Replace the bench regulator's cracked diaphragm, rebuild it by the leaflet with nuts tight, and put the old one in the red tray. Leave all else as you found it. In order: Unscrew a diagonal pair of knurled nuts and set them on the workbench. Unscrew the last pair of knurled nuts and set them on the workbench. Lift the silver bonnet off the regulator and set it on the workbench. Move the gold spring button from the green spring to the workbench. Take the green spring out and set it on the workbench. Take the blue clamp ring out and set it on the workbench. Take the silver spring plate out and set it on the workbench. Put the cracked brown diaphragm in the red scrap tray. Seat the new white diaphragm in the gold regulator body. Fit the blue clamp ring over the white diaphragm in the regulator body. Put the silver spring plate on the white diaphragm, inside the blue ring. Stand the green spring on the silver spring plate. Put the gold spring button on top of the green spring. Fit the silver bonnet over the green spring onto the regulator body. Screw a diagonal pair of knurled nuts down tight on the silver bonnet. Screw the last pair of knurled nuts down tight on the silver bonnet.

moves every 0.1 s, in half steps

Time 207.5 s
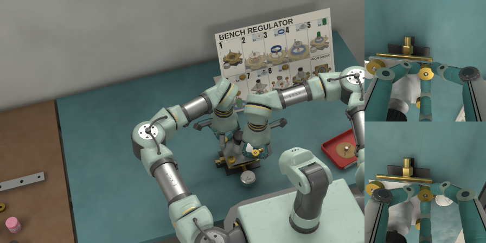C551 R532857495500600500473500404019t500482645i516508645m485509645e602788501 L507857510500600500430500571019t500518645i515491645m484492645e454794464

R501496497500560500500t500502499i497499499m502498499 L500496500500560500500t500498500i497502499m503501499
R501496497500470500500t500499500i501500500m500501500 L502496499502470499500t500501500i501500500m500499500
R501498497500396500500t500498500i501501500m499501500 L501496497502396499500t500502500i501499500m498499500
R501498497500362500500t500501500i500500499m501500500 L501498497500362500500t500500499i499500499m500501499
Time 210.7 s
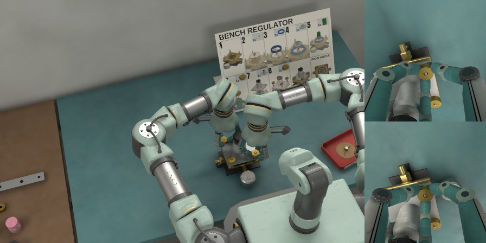C551 R532857495500600501453501412019t500482645i516507645m485509645e602790501 L508857510500600500447500585019t500518645i514491645m485491645e454791464

R499496498500410500500t500499500i501501500m499501500 L500496500500410500500t500502500i501499500m498500500
R501498497500378500500t500499500i501500500m499501500 L501496497501378502500i501499500m498500500e502534503
R501498497500360500500t500501499i499499499m501500499 L501498497501360502500t500499500i498500500m501502500
R502498499500352500500 L501498497500352500500t500498500
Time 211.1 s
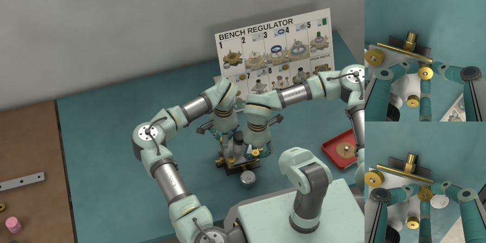C551 R532857495500600500515500401022t500481645i517509645m484509645e601786501 L507857510500600500407500536022t500520645i516490646m484491646e454795464

R502498499500400500500t500500501i499500500m501500500 L501498497502400499500t500503501i501500500m499499500
R500498500500488500500t500505499i492496497m507496497 L501498497500488500500t500498499i495504497m505503497
R501498497500572500500t500510496i486493493m514492493 L501498497500572500500t500492497i489508494m511507494
R501498497500624500500t500507497i490495496m510494495 L501496497500624500500t500488495i485510491m515509492
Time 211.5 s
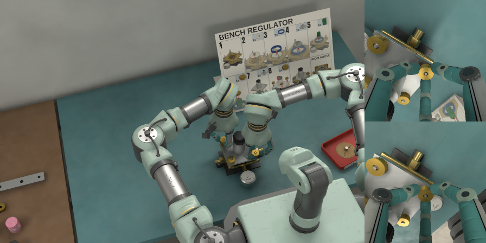C551 R532857495500600500523500403019t500482645i516507645m485509645e601785501 L508857510500600500404500529019t500518645i514491645m485492645e454797464

R501496497500644500500 L499496498500644500500
R501496497500650500500t500506497i490497496m510493495 L499496498500650500500t500492496i489508493m512506494
R501496497500602500500t500503499i495498498m505497498 L499496498500602500500t500496498i494504497m506503497
R501498497500514500500t500501500i500500499m501500500 L499496498500514500500t500501500i500500501m500501500
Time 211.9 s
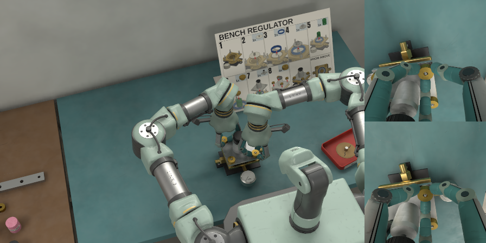C551 R532857495500600500455500411020t500482645i516507645m485509645e602790501 L507857510500600500445500584019t500518645i514490645m485491645e454792464

R499498498500428500500t500499500i501501500m499501500 L500496500502428499500t500502500i501499500m499500500
R499498498500376500500t500499500i501501500m498501500 L501496497502376499500i501500500m499500500
R501498497500356500500t500501500i499500500m501500500 L501498497500356500500t500499500i499501499m501501499
R501498497502350499500i499499500 L501498497500350500500t500501502i502500501m498498501
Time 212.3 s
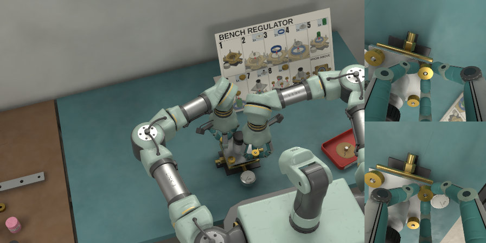C551 R532857495500600500515500401022t500481646i518509645m484510646e601786501 L507857510500600500407500536022t500520645i516490646m484491645e454795464

R501498497500398500500t500501500i498500500m501499500 L501498497500398500500t500498500i495504498m504502499
R501498497500486500500t500505498i491496497m507495497 L501498497500486500500t500493497i489507494m511506495
R501498497500572500500t500511495i486493493m514492492 L501498497500572500500t500488494i483510490m517510491
R501498497500624500500t500508496i491495495m510495495 L499496498500624500500i484509492
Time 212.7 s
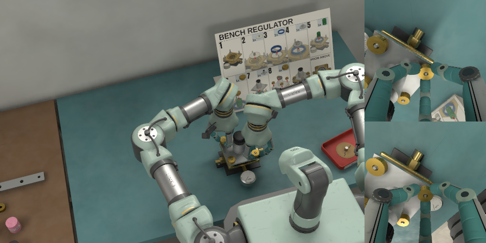C551 R532857495500600500523500403019t500483645i516507645m485509645e601785501 L508857510500600500404500529018t500518645i514491645m485491645e454796464

R501496497500644500500e507526503 L499496498500644500500t500490496i486509492
R501496497500650500500i490497495m509494495 L499496498500650500500
R501496497500602500500t500504499i495498498m505497498 L499496498501602502500t500495498i493505496m507504496
R501496497500514500500t500500501i500500501m500499500 L500496500501514502500t500500499i500500499m500501500
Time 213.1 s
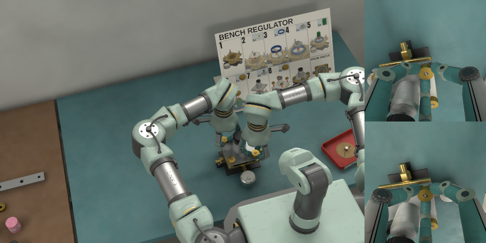C551 R532857495500600500455500411020t500482645i516507645m485510645e601789501 L507857510500600500445500584019t500518645i514491645m485491645e454792464

R501496497500428500500t500499500i501501500m499501500 L500496500502428499500t500502500i501499500m499499500
R501498497500376500500t500498500i502501500m498501500 L502496499502376499500i501500500m499500500
R499498498500356500500t500501499i500500499m501500499 L501498497500356500500t500499500i498501500m501501500
R499498498500350500500 L501498497500350500500
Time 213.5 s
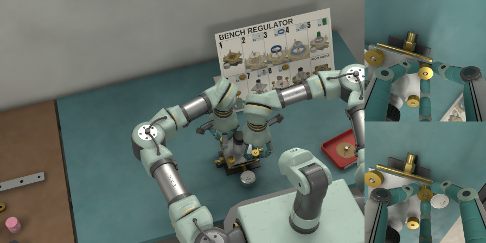C551 R532857495500600500515500401023t500481646i518508645m484510645e601786501 L507857510500600500407500536022t500520645i516491646m484490646e454794464

R500498500500398500500t500501500i498501500m501499500 L501498497500398500500t500501501i499501500m500501500
R502498499501486502500t500506498i491497497m507495497 L501498497500486500500t500497499i493504496m507505497
R501498497501572502500t500511495i485493493m514492493 L501498497500572500500t500491496i487508492m513508493
R501498497501624502500t500507497i490494496m510494495 L499498498500624500500t500493497i490506495m510507495
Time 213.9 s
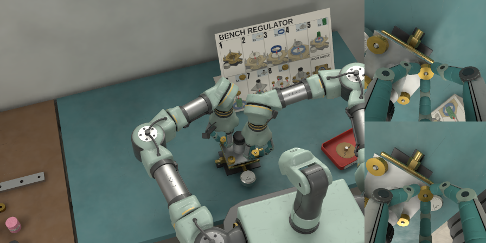C551 R532857495500600500523500403019t500483645i516507645m485509645e601784500 L508857510500600500404500528019t500518645i514491645m485491645e454796464

R501496497500646500500i491496496 L499496498500644500500t500493497i490507494m511506494
R501496497500650500500t500507497i490496495m510494495 L499496498500650500500t500494497i491507495m510505495
Rt500504499i495498498m505497498 L499496498500602500500t500497499i495503498m505503498
R501498497500514500500t500501500i499500500m500499500 L500496500500514500500t500501500i499500500m500501500
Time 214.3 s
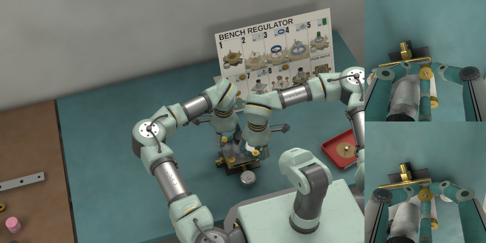C551 R532857495500600501454500411019t500482646i517507645m485510645e602789501 L507857510500600500445500584020t500519645i514491645m485491645e454791464

R501496497500428500500t500499500i501501500m499501500 L502496499500428500500t500502500i501499500m499500500e501522502
R499498498500376500500t500498500i501501500m498501500 L502496499500376500500m499500500
R499498498500356500500t500501499i500500499m501500499 L501498497500356500500t500499500i499501499m501501499
R501498497500350500500 L498498497500350500500
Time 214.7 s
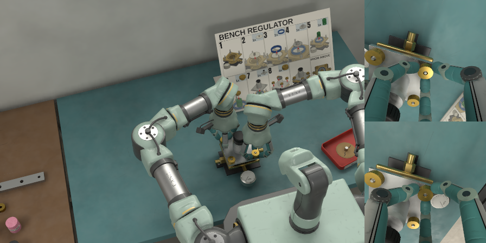C551 R532857495500600500515500401023t500481645i518509645m484510645e601786501 L507857510500600500407500536022t500520645i516490645m484490645e454794464

R502498499502398499500t500501500i498501500m501499500 L501498497500398500500t500501501m502501500
R501498497500486500500t500505498i491496497m507495497 L501498497501486502500t500496498i492505496m508506496
R501498497500572500500t500511495i485493493m514492493 L501498497501572502500t500491496i486508493m514510492
R501498497500624500500t500510496i488494494m513493494 L499498498500624500500t500494498i491505496m510507495
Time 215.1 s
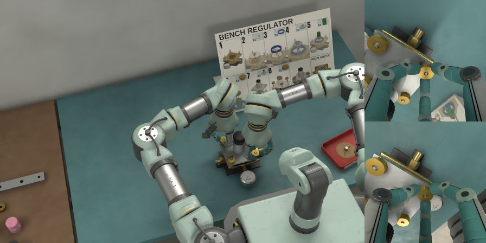C551 R533857495500600500523500403019t500483645i516507645m485509645e601784501 L508857510500600500404500528018t500519645i513491644m486491645e454796464

R499496498500644500500t500507498i490497496m509495496 L499496498500646500500t500493497i491507495m511506494
R499496498500650500500t500507497i490497495m509494495 L499496498500652500500t500492496i489508494m513507493
R499496498500602500500t500504499i495498498m505497498 L499498498500604500500t500496498i494504497m506504497
R501498497500514500500t500500499i499500500m500499500 L500498500500514500500t500501500i499500500m500501500
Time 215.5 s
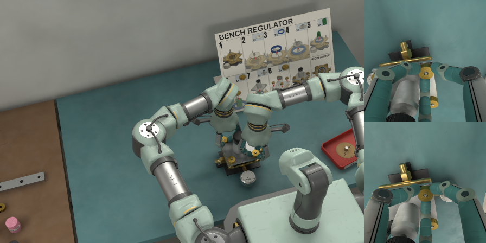C551 R532857495500600500455500411019t500482646i517507645m485510645e602789501 L508857510500600500445500584019t500519645i514491645m486491645e454791464

R501496497500428500500t500499500i501501500m499501500 L500496500502428499500t500502500i501499500m498500500
R501498497500376500500t500498500m498501500 L500498500502376499500m499500500
R499498498500356500500t500501499i499499499m501500499 L499498498502356499500t500499500i498501499m501502499
R501498497500350500500 L501498497500350500500t500501502i503499501m498499501e499540503
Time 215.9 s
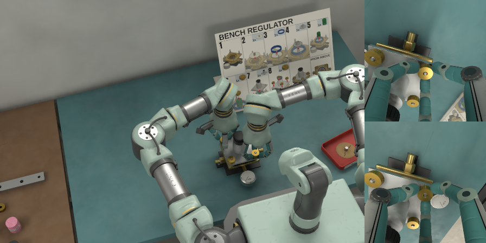C551 R532857495500600500515500401022t500481645i517509645m484510645e601786501 L507857510500600500407500536022t500520645i516491645m484490645e454794464

R501498497500398500500t500501500i498501500m501499500 L501496497500398500500t500499502
R499498498501486502500t500505498i492496497m507495497 L501498497500486500500t500499500i496502499m504503499
R501498497500572500500t500511496i486493493m513492493 L501498497500572500500t500492496i487507494m513508494
R501498497500624500500t500507497i490495495m510494495 L501498497500626500500t500487494i482511491m518511491
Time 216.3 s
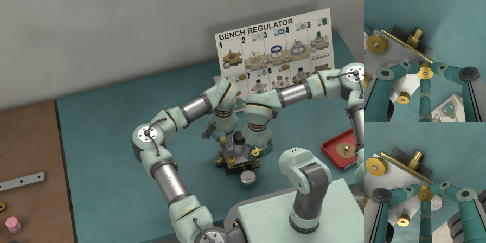C551 R532857495500600500523500403019t500483645i516507645m486509645e601784501 L508857510500600500404500528019t500518645i514491645m485492645e454796464

R501496497500644500500t500507497i489495495 L501496497500646500500t500493497i489507495m512506495
R501496497500650500500 L499496498500650500500t500492497i489508495m513506494
R501496497500602500500t500504499i495498498m505497498 Lt500496498i494504497m506503497
R501498497500514500500t500501500i499500500m501500500 L499496498501514502500t500500499i500500499m500500499
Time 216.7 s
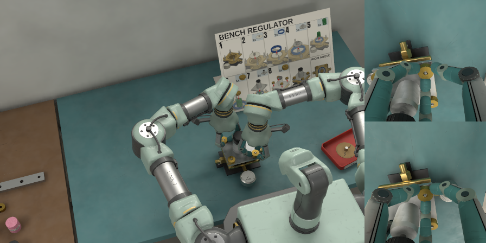C551 R532857495500600500455500411020t500482645i516507645m485510645e602789501 L508857510500600500446500584019t500519645i514490646m485492646e454792464

R499496498500428500500t500499500i501501500m499501500 L499496498501428502500t500502500i501499500m499500500
R499498498500376500500t500499500i501501500m499501500 L501498497500374500500t500502500i502499500m499499500
R499498498500356500500t500501499i499499499m501500499 L501498497500354500500t500499500i499501499m501501499
R501498497502350499500 L501500497500350500500t500499500
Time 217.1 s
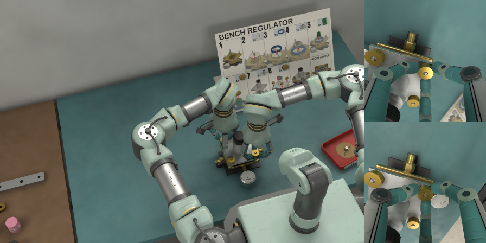C551 R532857495500600500515500401022t500481645i517509645m484510645e601786501 L507857510500600500407500536022t500520645i516490645m484491646e454794464

R502498499503398501500t500501500i498500500m501499500 L501498497500398500500t500501501i500501500
R501496497501486502500t500505498i491496496m507495497 L501498497500488500500t500496499i493505497m508505497
R501498497500572500500t500510496i485493493m513491494 L499496498500572500500t500491496i487508493m514509493
R501498497498624501500t500507497i490495495m510494495 L499496498500624500500t500493497i490506496m511507495
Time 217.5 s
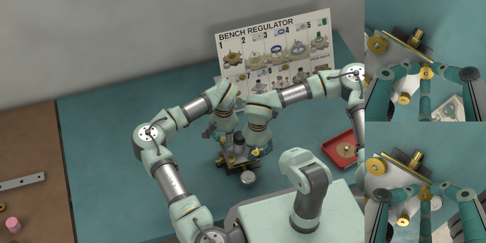C551 R533857495500600500523500403019t500482645i516507645m485509645e601784501 L508857510500600500404500529019t500519645i514491645m485491645e454796464

R499496498500638500500m508495496e502524503 L499496498500638500500t500493497i490507495m512507494
R499496498500634500500t500507497m509494495 L499496498500634500500t500492496i489508494m513508493
R499496498500606500500t500509496i488495494m511493494 L499496498502606499500t500490495i487509492m515509491
R501498497500566500500t500510496i486494493m513492493 L499496498502566499500
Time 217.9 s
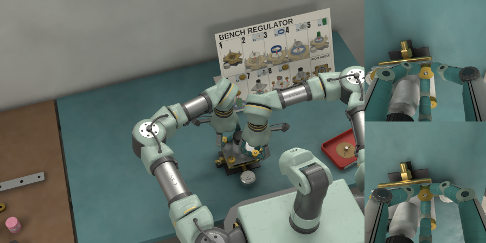C551 R532857495500600500456500410019t500483645i516507645m486509645e601788501 L508857510500600500444500583018t500518645i514491645m486491645e454791464

Rt500509496i488495494m511493494 Lm515508492
R501496497t500506498i490497496m508494496
hold
Rt500508497i488496495m510493495
